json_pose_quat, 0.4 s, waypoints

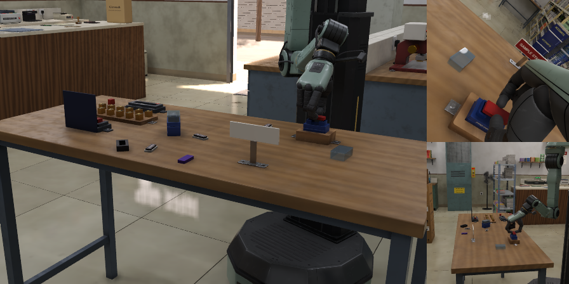R 350 293 61, 4 -3 -100, 96 29 3, 6, tips 23 38 128, 24 72 131, 8 54 76, -14 52 67. Base. Camera 1446 1113 403, -63 -72 -29, -75 66 1
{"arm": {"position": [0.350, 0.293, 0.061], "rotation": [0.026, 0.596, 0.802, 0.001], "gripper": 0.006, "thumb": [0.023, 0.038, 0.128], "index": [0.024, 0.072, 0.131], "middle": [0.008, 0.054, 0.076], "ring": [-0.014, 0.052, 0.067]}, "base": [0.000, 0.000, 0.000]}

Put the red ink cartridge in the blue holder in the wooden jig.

{"arm": {"position": [0.350, 0.293, 0.057], "rotation": [0.025, 0.596, 0.803, 0.002], "gripper": 0.000, "thumb": [0.023, 0.043, 0.126], "index": [0.025, 0.067, 0.128]}, "base": [0.000, 0.000, -0.001]}
